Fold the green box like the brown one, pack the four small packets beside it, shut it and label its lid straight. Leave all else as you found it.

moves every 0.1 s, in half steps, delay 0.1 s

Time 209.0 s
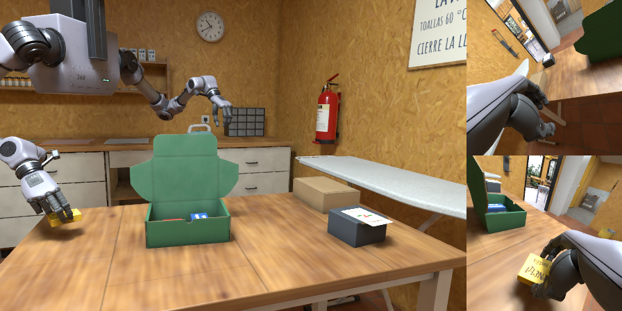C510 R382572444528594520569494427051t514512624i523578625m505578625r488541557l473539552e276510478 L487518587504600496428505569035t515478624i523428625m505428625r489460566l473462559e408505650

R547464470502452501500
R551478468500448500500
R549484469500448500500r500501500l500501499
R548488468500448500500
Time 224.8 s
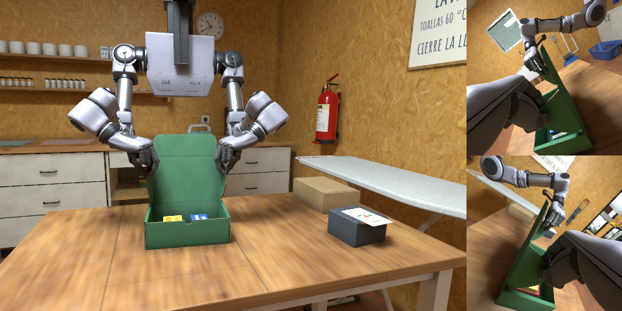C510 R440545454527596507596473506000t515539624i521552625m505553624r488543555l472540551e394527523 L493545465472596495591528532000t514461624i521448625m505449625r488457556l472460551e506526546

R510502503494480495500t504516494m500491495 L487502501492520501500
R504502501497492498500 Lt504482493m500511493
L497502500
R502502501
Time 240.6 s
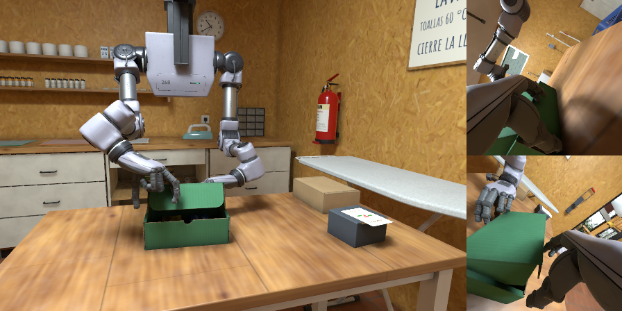C510 R451558429517598488599483502085t515497624i525597626m505597625r489540566l473538559e408516510 L478580475466579450588545512085t515503624i525404625m505403625r489460566l473463559e496537575

R498516513503498502500
R497518510
R499520504502500501500
R500524500i500497500
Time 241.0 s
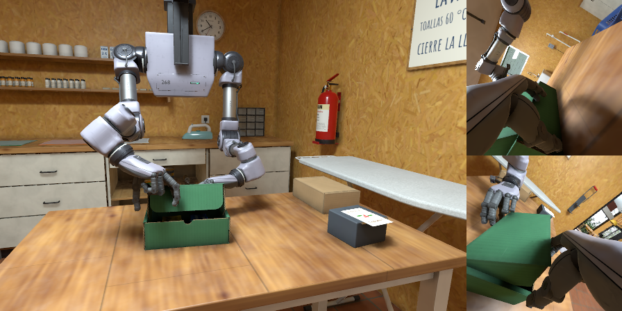C510 R451561431516598491599484502085t515497624i525597626m505597625r489540566l473538559e408517511 L478580475466579450588545512085t515503624i525404625m505403625r489460566l473463559e496537575

R501524498
R500524497
R500526497
R501526496 Lm500500501
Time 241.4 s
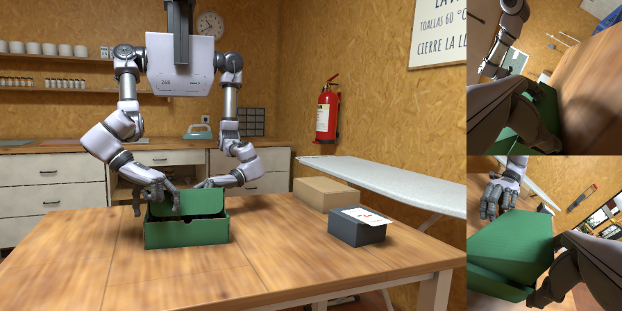C510 R451565430516598492599484501085t515497624i525596625m505597625r489540566l473538559e407516510 L478580475466579450588545511084t515503624i525404625m505403625r489460566l473463559e496537575

R502524494
R502518494
R501510496i500499500
hold
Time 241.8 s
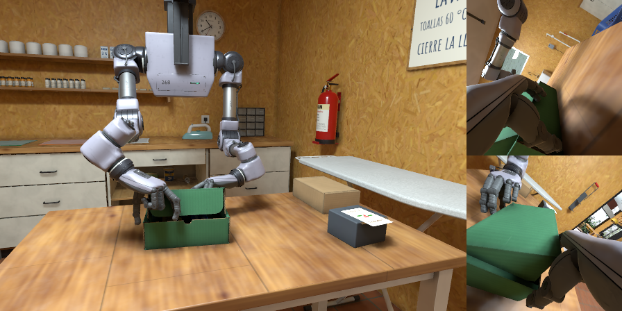C510 R451570429516598492599484502085t515497624i525595625m505597625r489540566l473538559e408514507 L478580475466579450588545511084t515503624i525404625m505403626r489460566l473463559e496537575

R498500499i500500501
Lm500499500
hold
L505478504505498496500
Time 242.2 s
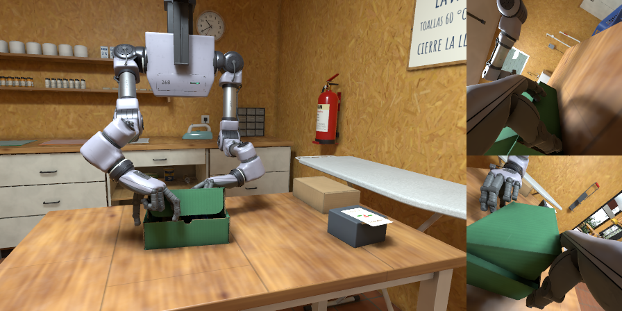C510 R451570429516598492599484502085t515497624i525596626m505597625r489540566l473538559e408514507 L478580475466579450588545511084t515503624i525404625m505403626r489460566l473463559e496537575

Ri500499500 L515436513512496494500m500499499
L521414508519496491500
L523420489524494488500
Ri500500499 L522432459526494484500m500501500
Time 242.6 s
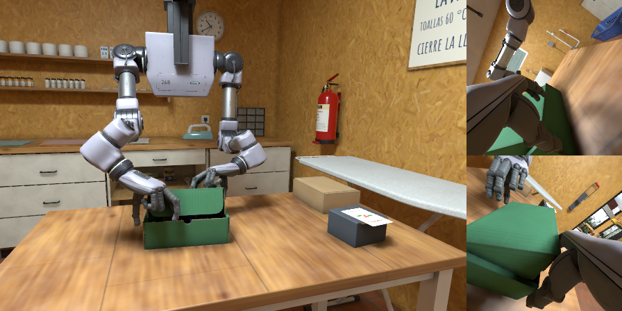C510 R451570429516598492599484502085t515497624i525596626m505597625r489540566l473538559e408514507 L481569477470584455590540516085t515503624i525404625m505403625r489460566l473463559e495537576

L522446435530492482500
L525452422533490482500
L524456419531492481500
L522472425525494483500
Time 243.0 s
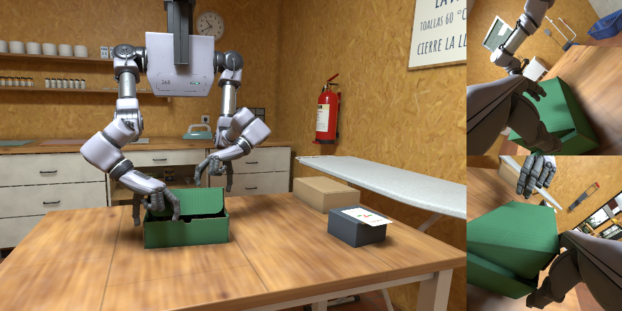C510 R451570429516598492599484502085t515497624i525596625m505597625r489540566l473538559e408514507 L487557465483595474593524529085t515503624i525404625m505403625r489460566l473463559e492532556

L519494432515496489500
R500500500 L514518443506498495500
R501502498i500500501 L510538453501498498500
R501496488 L508548461
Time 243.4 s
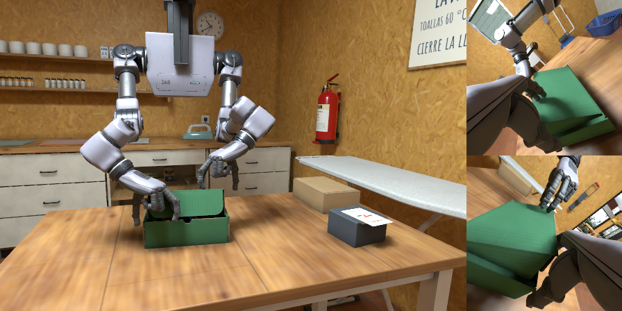C510 R451570428516598492599484502085t515497624i525596625m505597625r489540566l473538559e408514507 L491555451492599486593512534084t515503624i525404625m505403625r489460566l473463559e495522538

R497490483 L509562474m500498503
R487480483i500502500 L507576487
R474470488 L503582500m500503507
R459462495 L497590510m500504508
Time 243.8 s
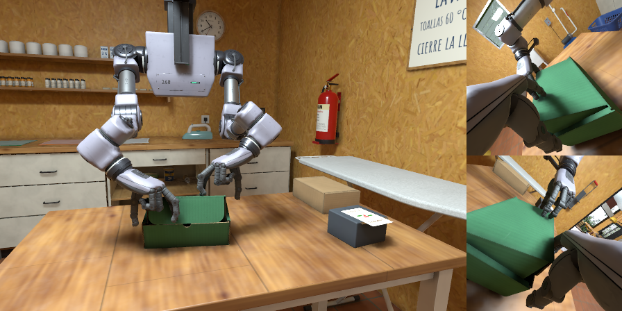C510 R451567423515598491599485501085t515497624i525596626m505597625r489540566l473538559e408509502 L493557442487597480593519532087t515503624i525402625m505401619r489460566l473463559e499518534

R501518516500500500500i500500499 L489502512503500500500t500499500i499507501m500508509
Li499510502m500511510
Lt500499500i500505501m500508505
Li500501500m500504500
